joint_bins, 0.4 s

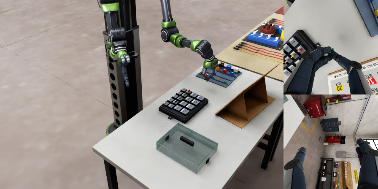R joints 31 -1 141 0 -100 0, 503 -469 1258, 85 -49 -17, 15 -8 99, 126, tips 0 -75 146, 12 74 147, -12 74 147. L joints -12 8 93 -31 -86 -117, 535 172 941, -6 -8 -99, 59 80 -10, 0, tips 0 6 144, 12 -7 146, -12 -2 145. Torso joints 763. Base. Camera 1425 -1189 1966, -61 54 -58, 68 73 -4

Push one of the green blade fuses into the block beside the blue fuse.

128 128 128 128 128 128 255 128 128 128 128 128 128 128 128 128 89 134 120 131 136 121 0 128 128 128 128 128 128 128 128 128 128 128 128 128
